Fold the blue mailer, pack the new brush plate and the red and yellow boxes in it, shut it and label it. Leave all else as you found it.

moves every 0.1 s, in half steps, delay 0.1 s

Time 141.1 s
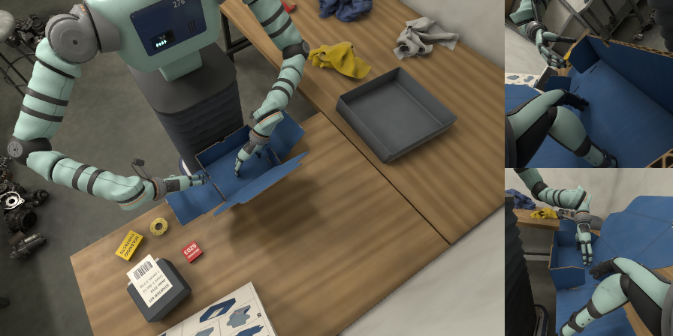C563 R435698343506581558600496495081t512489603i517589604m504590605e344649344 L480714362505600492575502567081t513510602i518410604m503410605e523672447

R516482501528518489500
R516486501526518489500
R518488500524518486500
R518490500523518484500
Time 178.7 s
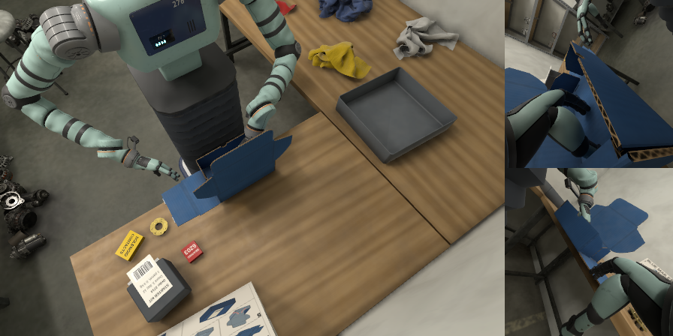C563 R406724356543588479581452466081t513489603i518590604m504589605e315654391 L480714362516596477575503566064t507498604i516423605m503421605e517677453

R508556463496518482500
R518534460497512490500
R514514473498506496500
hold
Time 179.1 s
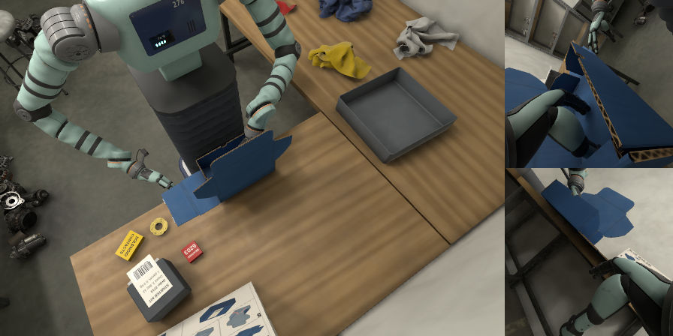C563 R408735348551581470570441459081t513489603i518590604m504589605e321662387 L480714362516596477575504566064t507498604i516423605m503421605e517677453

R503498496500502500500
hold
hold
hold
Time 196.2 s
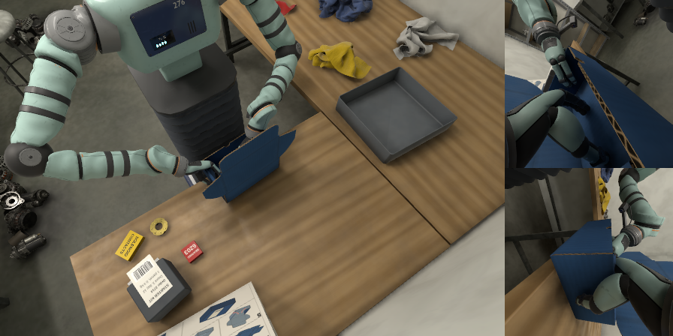C563 R453709343541579453583490555006t513528604i517546603m503546606e365630327 L480714362515596477575504566069t507503604i515421605m503421605e517677454

R503506501494500510500t498513495i500501500
R503510501496500506500t498511496m501492495
R503514501497500504500
R502516499497500504500t499510497
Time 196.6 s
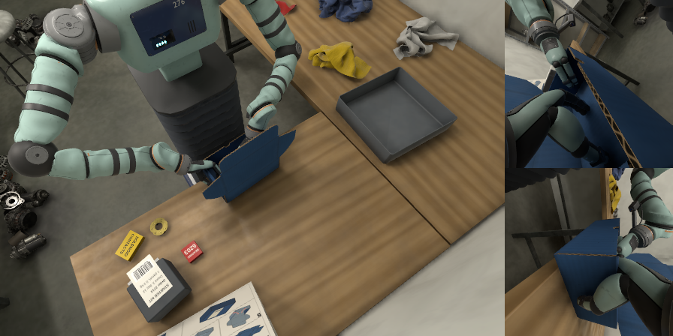C563 R453710343537579451583496556006t510528604i517547603m504546604e369629326 L480714362515596477575504566069t506502604i515421605m503421605e517677453

R502516499t504512497m500496499
R502514499501500497500i500501500
R501514497503500492500
R501514497503500492500
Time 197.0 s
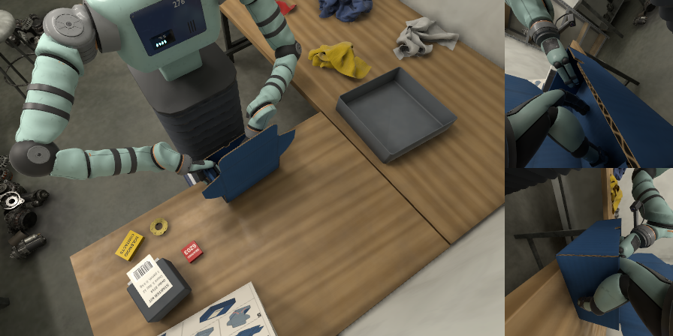C563 R453711344537580452583495555007t509528604i517548603m504546605e369629326 L480714362515596477575504566069t506502604i515420605m503421605e517677453

Rt504512496
hold
hold
Re483526511
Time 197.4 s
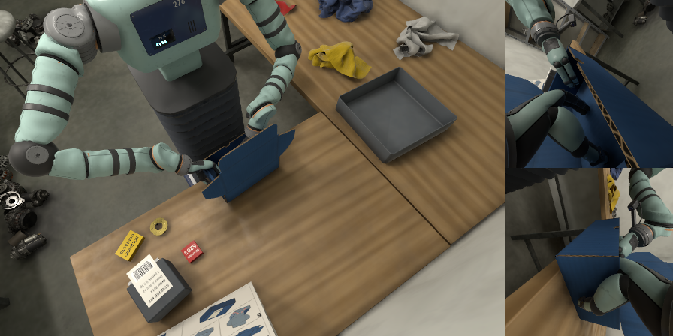C563 R453711344537580452583494555007t509528604i517548603m504546605e368630326 L480714362516596477575504566068t506502604i515420605m503421605e517677453

Rt505511497e462550523
Re446566535
Re444570541
Re449570545
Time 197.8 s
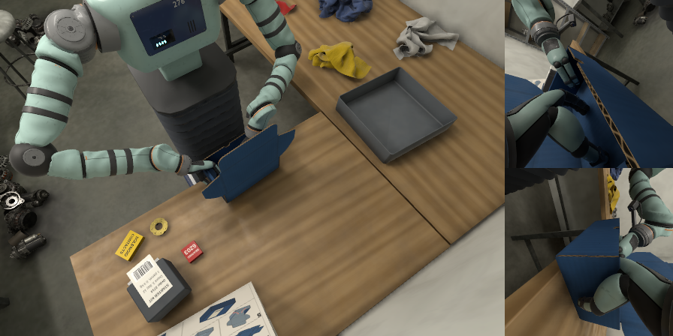C563 R453711344537580453583494555007t509528604i517548603m504546605e360638331 L480714362516596477575504566068t506502604i515420605m503421605e517677453

Re455570549
Re458570552
Re463570556
R503512496e466572561
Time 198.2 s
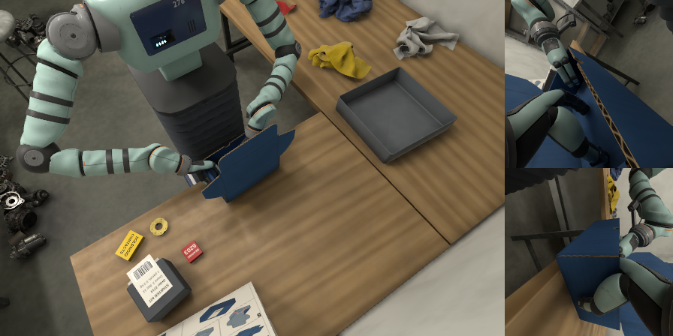C563 R453711344537580453583494555007t509527604i517548603m504546605e352649339 L480714362516596477575504566068t506502604i515420605m503421605e517677453

Re472574570
Re477574576
Re484572581
Re491550560
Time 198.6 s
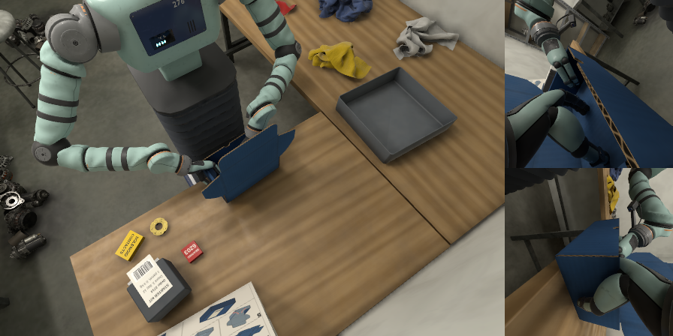C563 R453711344537580453583494555007t509527604i517548603m504545605e348663353 L480714362516596477575504566068t506502604i515420605m503421605e517677453

hold
hold
R502504499 L501512502
R504496500 L501508502
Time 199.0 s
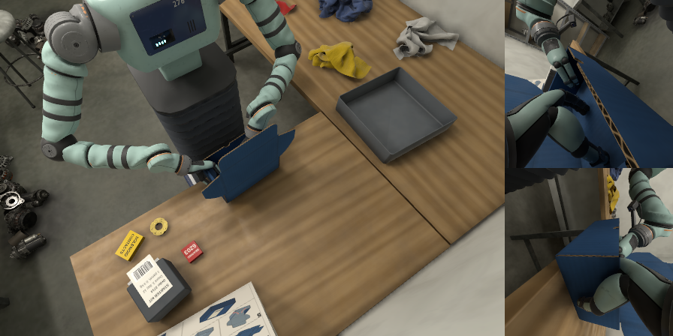C563 R453711344537580453583494555007t510527604i517548603m504546605e348665356 L480714362516596477575504566068t506502604i515420605m503421605e517677454

R507496492 L504506494
R510496484498502496500 L507506483501502502500
R513498476t502512497 L512508474501504502500
R515500468499504498500t501511497 L516510465500504500500i501499500
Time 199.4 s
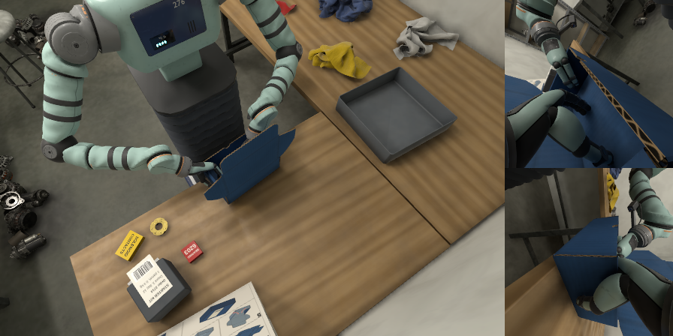C563 R455710341538579452583494555007t511529604i517548603m504547606e349665354 L481713359515596478576503565071t513505604i517422606m503421605e518676450

R516498461i500499500m500493497 L519510457500504500500
R517498458500504500500 L522510454501506502500
R517500458500506500500 L522510454
R516498461 L522510454498504501500
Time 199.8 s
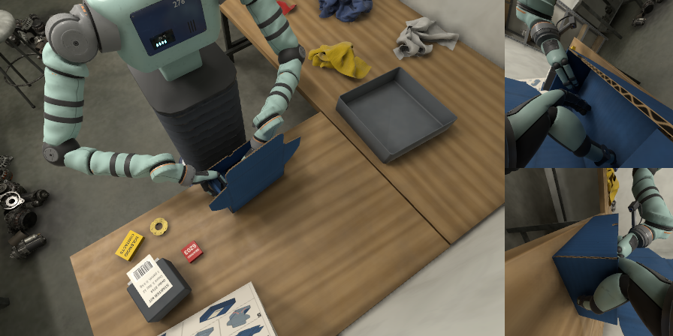C563 R458711332536579450585493552006t511529604i517547603m504547606e353663350 L485713350514597478577503563071t514505604i517422606m503421605e520672441

R516498463500504500500 L521510456498506501500
R515498466500504500500 L519510462
R513498471500504500500 L515510468498504501500
R510498480 L511510477
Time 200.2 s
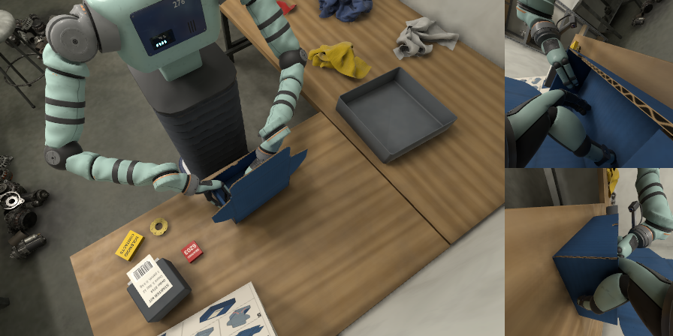C563 R461711324535579450586494550006t511529604i517547603m504547606e357661346 L488713341514597478579503561071t514505604i517422606m503421605e520669434

R504498489499502498500i500499500m500492496 L507510488
L505510496498502501500
R502498499
hold
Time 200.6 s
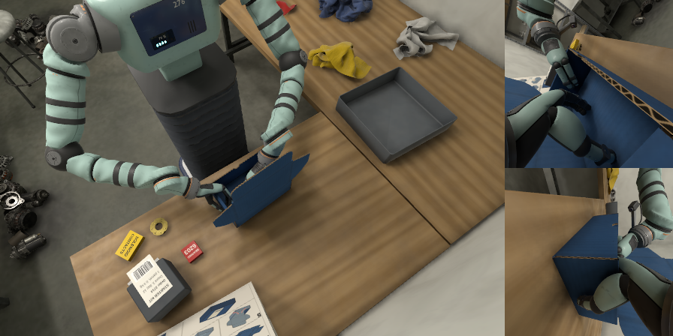C563 R462710323535579449587493549006t510528604i517547603m503547606e358661346 L489713340514596477579503561071t515505604i517422606m503421605e520668432

Rt501508498m500493497
Rt500503499m500498499
Rt500499500i500501500m500501500
Rt500499500i500502500m500502500
Rt500498500i500503500m500502500
Rt500498500i500503501m500502500
Rm500502500
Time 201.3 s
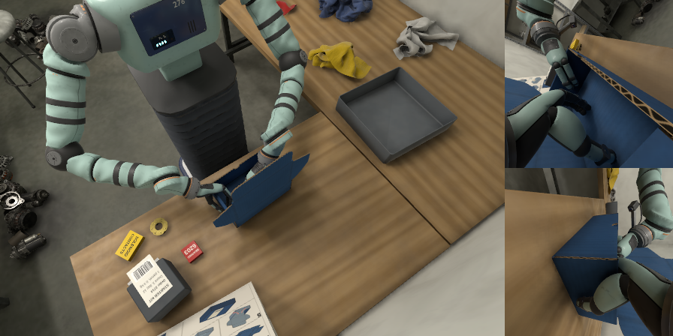C563 R462710323535579449587493549012t510526604i517550604m503550606e358661346 L489713340514596477579503561071t515505604i517422606m503421605e520668432

Ri500499500
Rt501499500i500500501m500504499
Rt502499500i500502501
Rt502498500i500504501m500503499
Rt502497500i500505501m500503500
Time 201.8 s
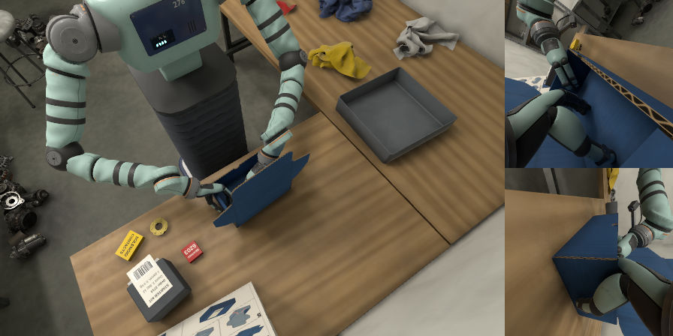C563 R462710323535579449587493549016t512524604i517552605m503554605e358661346 L489713340514596477579503561071t514505604i517422606m503421605e520668432

hold
Ri500503500
Rt500498500i500503500m500502500 L502508499
R500486500t500498500m500502500e498502501 L502494499
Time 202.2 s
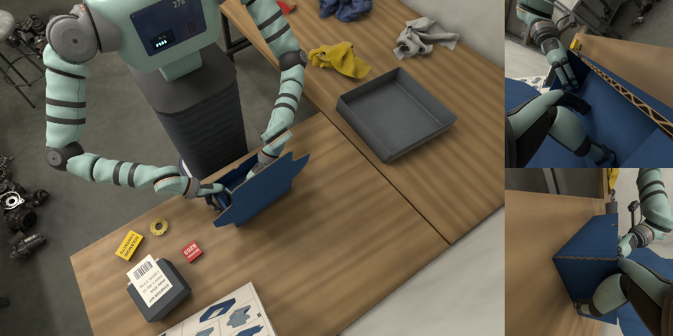C563 R462710323535579449587493549022t513522604i517556605m503557605e358661346 L489713340514596477579503561071t515505604i517422606m503421605e520668432

R500472500t500498500i500503500m500502500e495498498 L502476499t498493501i500501500m500501500
R501464502t500497500i500503500m500503500e495492494 L502460504501500502500t499498500i501500500m500499500
R499458503500500500500e496486493 L505450511502496504500t500498500i500502500m500502500
R495444504503502501500t500496500i500504500m500504500 L509434518504492505500t500495500i500503500
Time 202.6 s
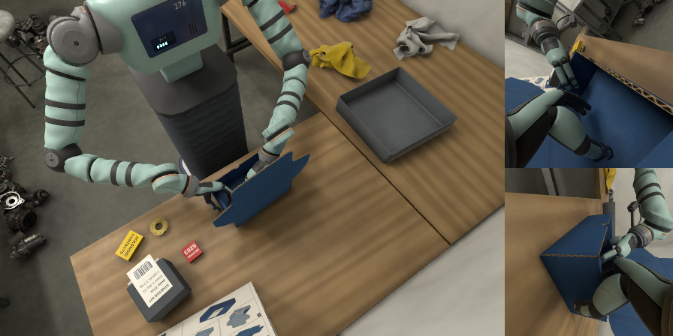C563 R462704322535579449587493549028t512519604i517560605m503560605e356659345 L490706340513597478579503562066t513500604i518422606m503421605e523666432

R492434506505506502500i500502500m500502500 L516422523507488505500t500498500i500501500e529480508
R475446499512516501500t500495500i500504500m500504500 L534428537508486507500t500494500i500503500m500502500
R454462489519526502500t500498500i500502500m500502500 L551438549509486509500t501484500i500510500m500506500
R435482476521530503500t500495500i500505500m500505500 L563452556509486509500t500497500i500504500m500504500
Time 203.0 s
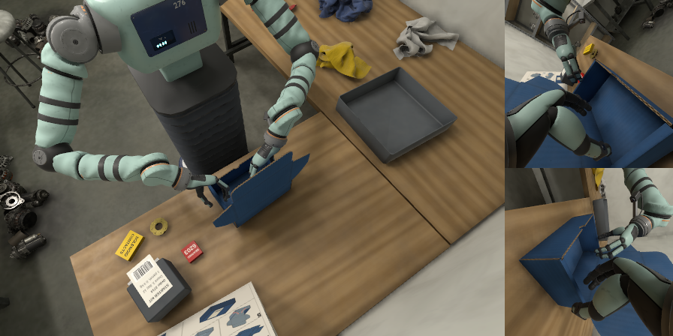C563 R456692322528584453592490538036t512515604i517564605m503564605e351655344 L497691348510598485572504570054t513492605i518427606m503425605e531661438

R422498469521530503500t500498500i500502500m500502500 L568464562509486509500t500492500i500505500m500504500
R416506465521528503500t500494500i500506500m500506500 L572472565510486506500t499504500i500500499m500503500
R414510466521528503500t500498500i500502500m500502500 L572474565510486506500t500501500i500502500
R416512465520530504500t500494500i500506500m500506500 L572474565509486509500t500499500m500501500e532472565
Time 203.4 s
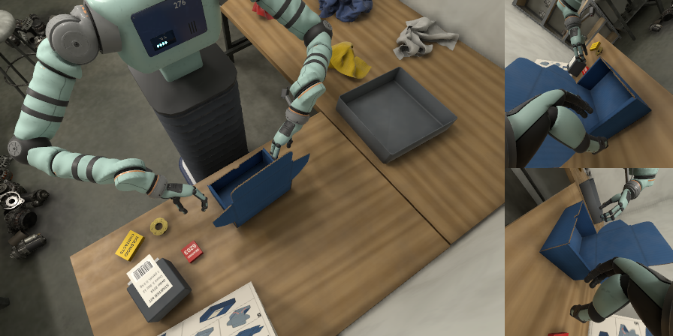C563 R437694314517591463598487514046t512511604i517569605m503569605e338648347 L512684362505600492564503577047t513490605i518431605m503429605e541655451

R418512464521530506500t501498500i500502500m500502500 L569474564509486509500t500492499i500505500m500502500e525472561
R418512464522530505500t501493500i500506500m500506500 L560478555507488505500t500499500i500501500m500501500
R415512464521530503500t500498500i500502500m500502500e463466516 L547484542506492504500t500502500m500502500
R413512463521528503500t500493500i500506500m500506500e467466514 L525490523m500502500
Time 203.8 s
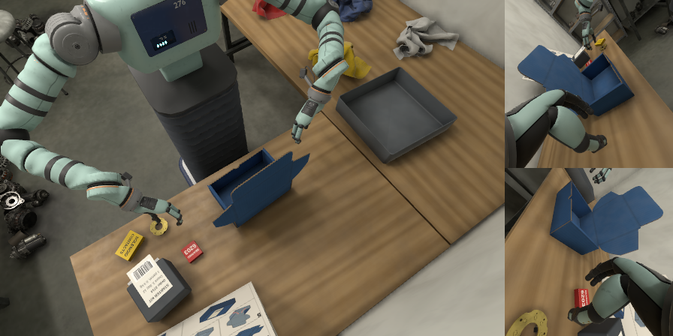C563 R418697307507597476599490489055t513506604i517573605m503573605e329640350 L526680373501600498557502582042t513487605i518433605m503431605e546649464

R414512462521528503500t500498500i500502500m500502500 L506496508503498501500
R414512462520530504500t500493500i500506500m500506500 L501498502
R417510463520530504500t500497500i500502500m500502500
R427510469520526504500t500496500i500504500m500504500
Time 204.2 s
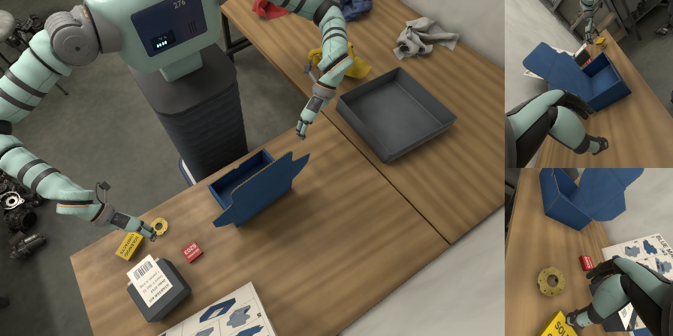C563 R399700299502600492594495466066t513500604i518578606m503578606e323632352 L526680374500600499556501583044t513489605i518432605m503432605e546648464

R441508475515520504500
R467502487508510503500
hold
hold
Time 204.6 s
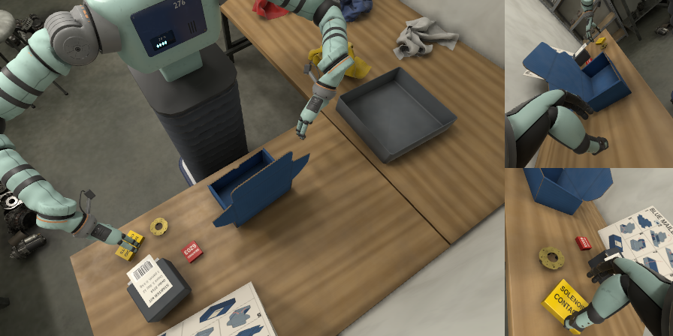C563 R391702295500600499591500458070t513498604i518581606m503580606e322631352 L526680374501600499556501583044t513489605i518432605m503432605e546648464

hold
hold
hold
R497496504
hold
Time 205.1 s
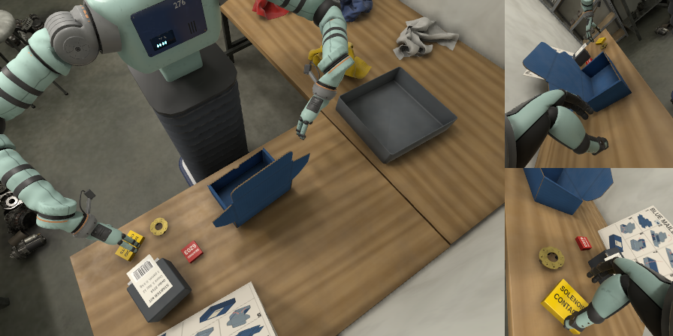C563 R391702295500600499591500458070t513498604i518581606m503580606e322630353 L526680374500600499556501583044t513489605i518432605m503432605e546648464

hold
hold
R498518501500502500500
R495538498502502499500
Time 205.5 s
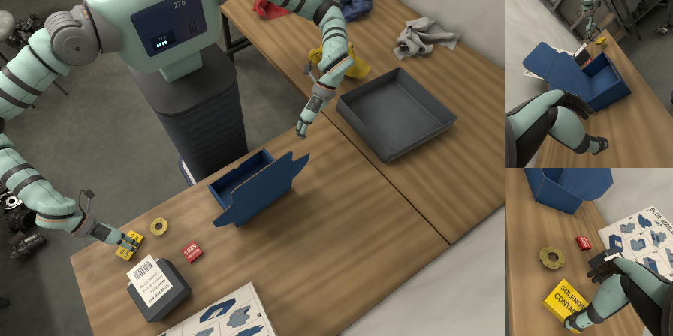C563 R391703295500600499590500457070t513498604i518581606m503580606e322632353 L526680374500600499556501583044t513489605i518432605m503432605e546648464

R495540498503500501500
R496534500
R498526501
R501522502
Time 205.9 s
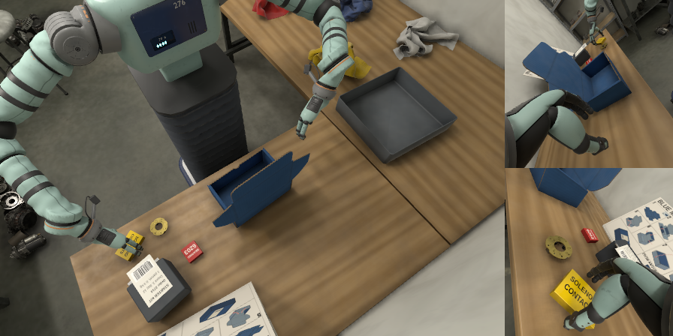C563 R390712295500600501590501457070t513498604i518581606m503580606e325638353 L526680374501600499556501583044t513489605i518432605m503432605e546648464

R501512502
hold
hold
Rt500503500i500498500m501498500
Rt500505500i500496500m501495500
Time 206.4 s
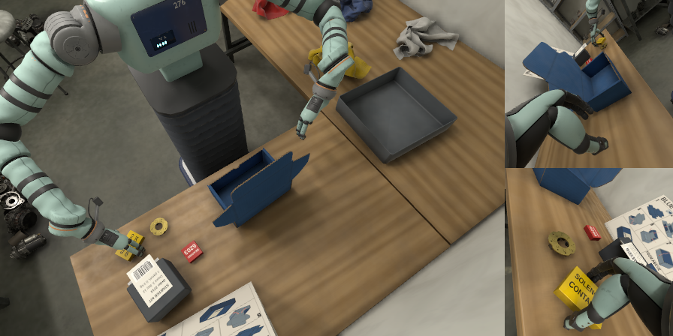C563 R390714295500600500590501457069t513499604i518580606m503580606e325639353 L526680374501600499556501583044t513489605i518432605m503432605e546648464

Rt500505500
Rt500505500i500496500m500495500
Rt500505500i500496500m500495500
Rt500505500i500496500m500495500
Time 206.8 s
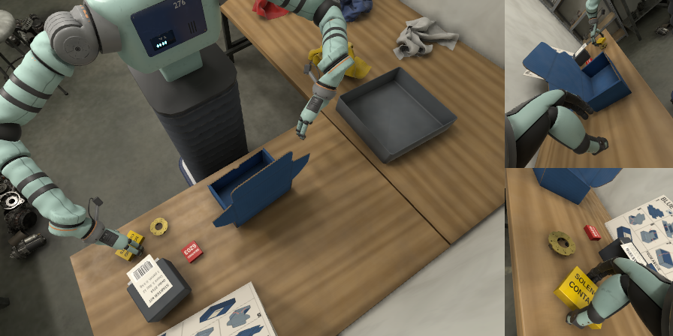C563 R390714295500600500590501457057t513505605i517575606m504574606e325639353 L526680374500600499556501583044t513489605i518432605m503432605e546648464

Rt500505500i500496500m500495500
Rt500504500i500496500m500495500
Rt500504500i500496500m500495500
Rt500499500i500496500m500499500
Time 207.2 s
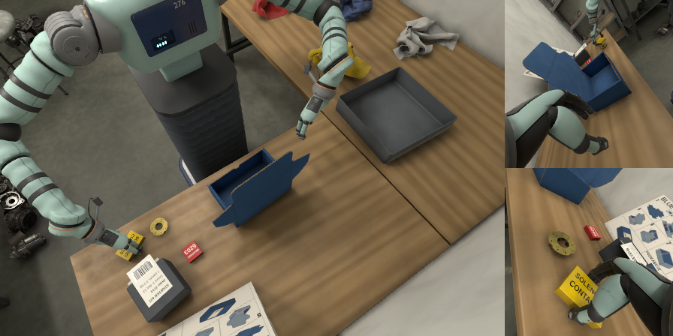C563 R390714295499600500590501457048t513509605i517570606m504569606e325639353 L526680374500600499556501583044t513489605i518432605m503432605e546648464

Ri500496500
Ri500496500
Rt500504500i500499500m500498500
Rt500509499i500497499m500497499
Rt501513499i500495499m500496499
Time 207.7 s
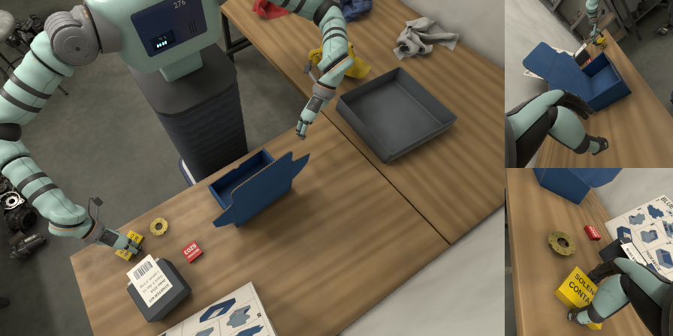C563 R390714295499600500590501457048t513508605i517568606m504568606e325639353 L526680374500600499556501583044t513489605i518432605m503432605e546648464

Ri500494499
Rt500512499i500492499m500494499
hold
hold
R499480503
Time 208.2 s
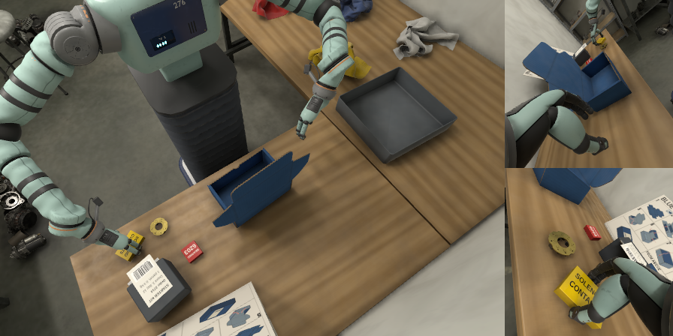C563 R390714295499600500590501457045t513510604i518567605m504567605e325639353 L526680374501600499556501583044t513489605i518432605m503432605e546648464

R502466504
R513464509500496500500
R528468515500490500500
R552472528500484500500
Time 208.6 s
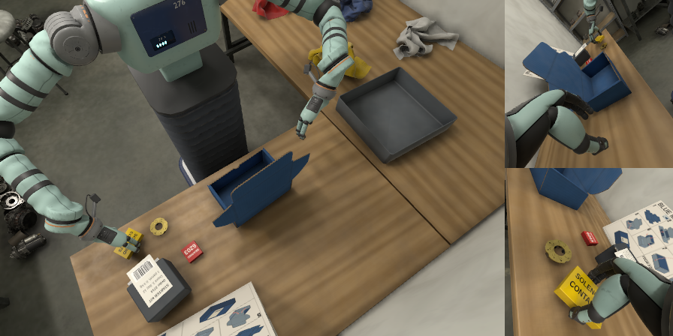C563 R393707296499600500592501460045t513509604i518567605m504567605e324635352 L526680374501600499556501583044t513489605i518432605m503432605e546648464

R570472539500478500500
R582472544502476499500
R587472546501474497500
R587470546499472498500
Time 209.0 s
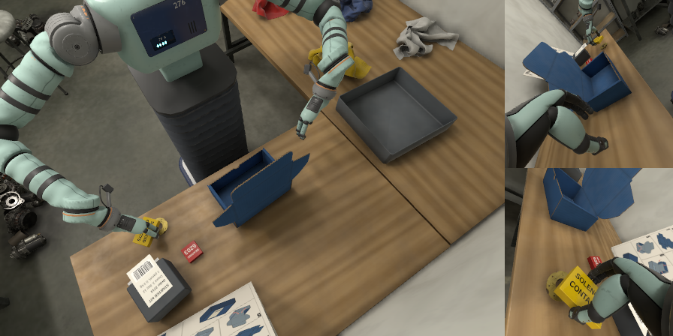C563 R411702305500600500597500478045t513509604i518567605m504567605e330637347 L526680374501600499556501583044t513489605i518432605m503432605e546648464

R587472546500472500500
R589472545500472500500
R589472545500472500500
R589472545502472499500
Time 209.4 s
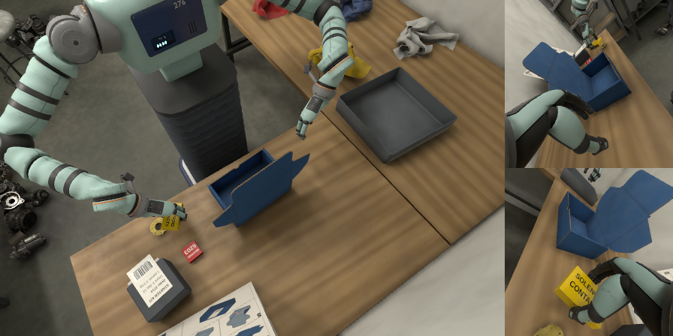C563 R431696315499600500600501499045t513509604i518567605m504567605e341641340 L526680374501600499556501583044t513489605i518432605m503432605e546648464

R587472546502472499500
R587472546499474498500
R589474545499474498500
R589484545502472499500
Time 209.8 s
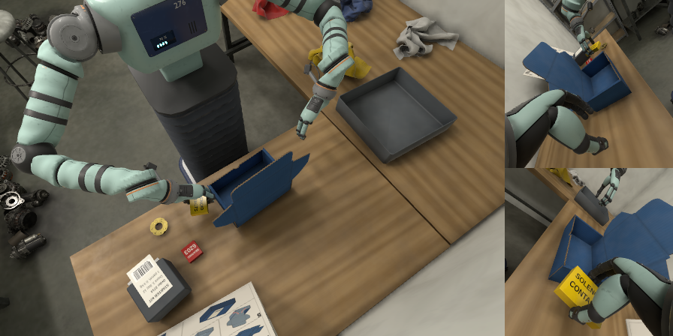C563 R451691325499600500598501520045t513509604i518567605m504567605e358644334 L527680374501600499556501583044t513489605i518432605m503432605e546648464

R589496545500470500500
R586514545499470498500
R580530541499470498500t502512499i500493500
R569542535500472500500
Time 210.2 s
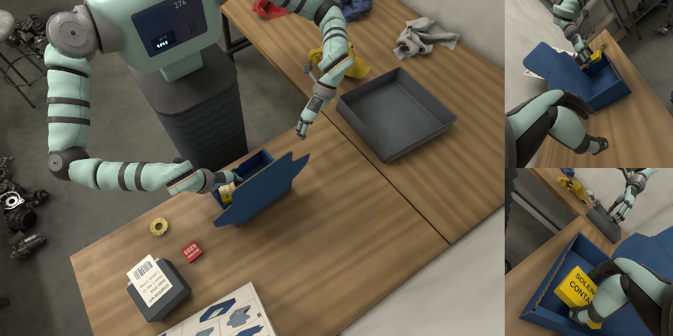C563 R470695334499600500590501543045t513509604i518567605m504567605e379648333 L527680374500600499556501583044t513489605i518432605m503432605e546648464

R557548530499476498500
R539544521499484498500
R524538513499490498500
R512534505499494498500
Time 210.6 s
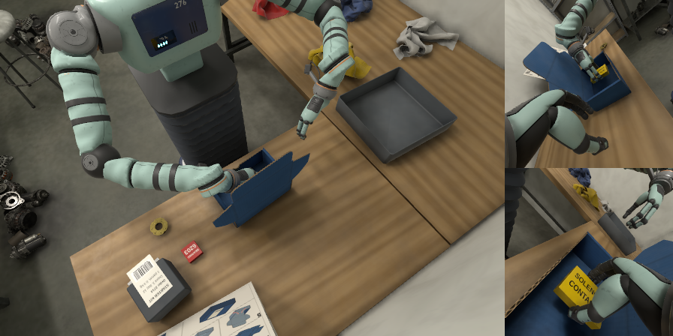C563 R481705339499600500583501555045t514509604i518567606m504567605e392653337 L527680374500600499556501583044t513489605i518432605m503432605e546648464

R504534503
R501530502500498500500
R499522503t499512499
R499512503
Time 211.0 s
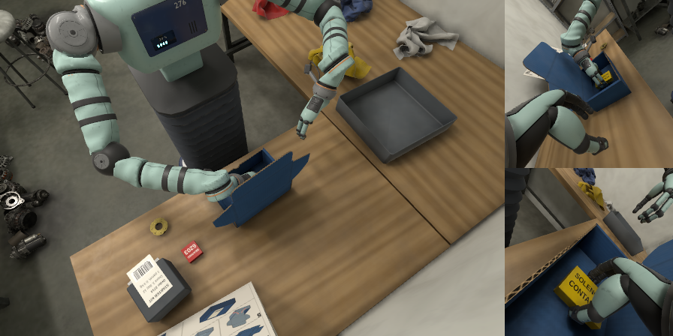C563 R482712339499600500582501557045t514509604i518567606m504567605e395656340 L527680374500600499556501583044t513489605i518432605m503432605e546648464

hold
hold
hold
hold
hold
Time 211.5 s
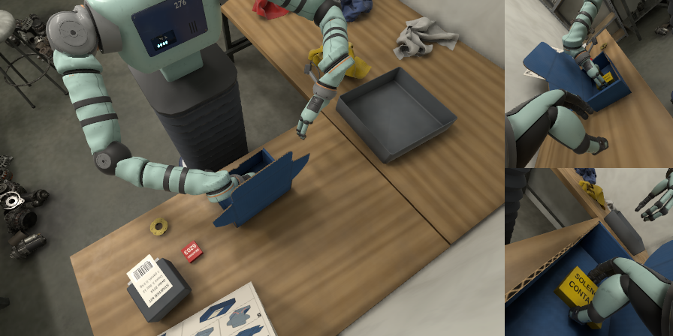C563 R482713339499600500582501557045t513509604i518567606m504567605e395657340 L527680374500600499556501583044t513489605i518432605m503432605e546648464

R496496500
R495496498
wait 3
Rt500506500i500497500m500498500
Rt500501500i500499500m500499500
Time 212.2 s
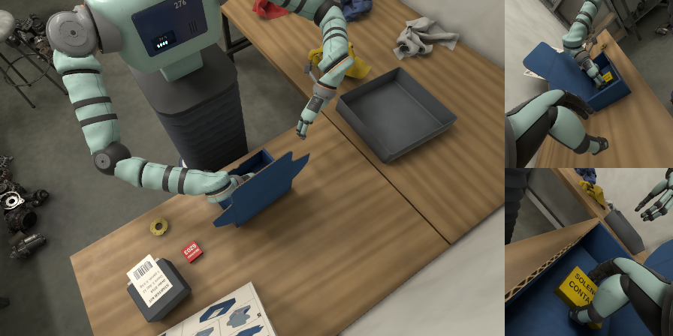C563 R481713339499600500582501557045t513509604i518567606m504567605e394657340 L527680374500600499556501583044t513489605i518432605m503432605e546648464

Rt500499500i500501500m500501500
Rt500499500i500502500m500502500
Rt500498500i500503500m500503500
Rt500498500i500503500m500503500
Rt500492500i500508500m500508500
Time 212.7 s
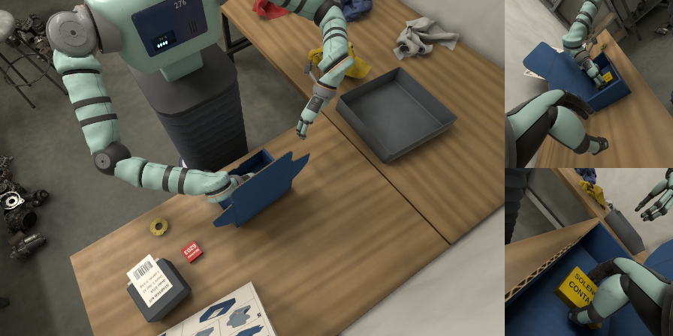C563 R481713339499600500582501557051t513507605i518570606m504570606e394657340 L527680374500600499556501583044t513489605i518432605m503432605e546648464

Rt500493500i500508500m500508500
Rt500495500
hold
hold
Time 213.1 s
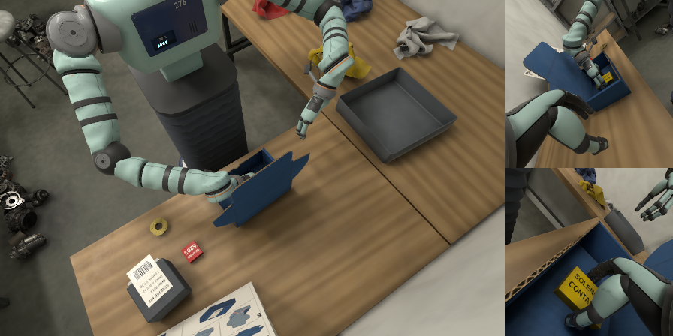C563 R481713339499600500582501557066t513500605i518578606m504578606e394657340 L527680374500600499556501583044t513489605i518432605m503432605e546648464

hold
R498488501
R498470501
R496458500500504500500
R489454496500508500500
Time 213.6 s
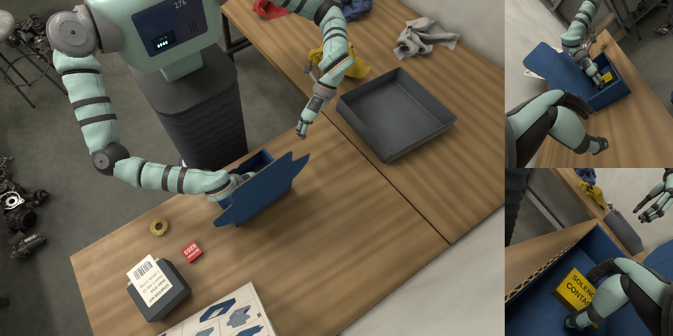C563 R481709339499600500583501556066t513499605i518578606m504578606e393654338 L527680374500600499556501583044t513489605i518432605m503432605e546648464

R480452487500516500500
R472448478502528499500
R463450474502534499500i500501500m500501500
R459454471500534500500e446486489
